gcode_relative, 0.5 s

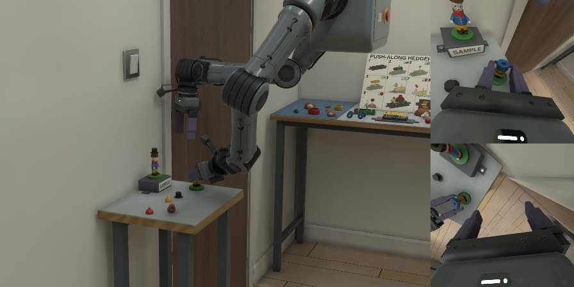R 527 26 149, 5 6 -100, 73 -68 0, 94. L 423 143 49, 74 -51 -44, -53 -84 10, 35. Camera -435 2007 633, 38 -89 -23, -92 -40 0

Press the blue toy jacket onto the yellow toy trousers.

T2 G91 G1 X0.8 Y-1.1 Z-9.4 A2.9 B-3.4 C-2.9 S25.0
